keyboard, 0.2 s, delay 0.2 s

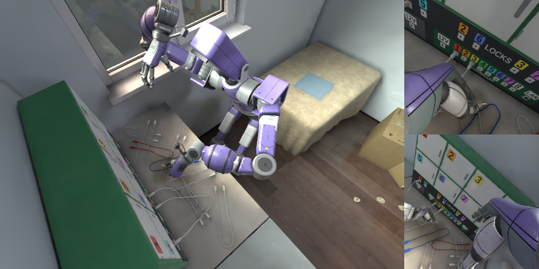R -204 517 616, 0 100 0, -66 0 -75, 96, tips 15 -12 123, 21 106 124, 4 106 125, -13 107 122. L -247 901 395, -65 62 44, 27 -35 90, 0, tips 15 -38 124, 16 -58 125, 6 -45 63, -10 -42 56. Base. Camera 1006, -6 84 54, 100 7 0

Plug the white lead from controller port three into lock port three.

L> a16 r6 w4 i2 q7
